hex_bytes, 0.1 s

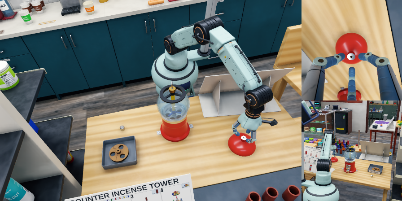R 338 851 577, -1 100 1, -75 0 -66, 40, tips 0 -28 147, 24 14 146, -24 14 147. Base. Camera 939, -8 70 71, 99 12 0

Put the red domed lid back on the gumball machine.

802803857800800800B74800800800800800800800800800800800800
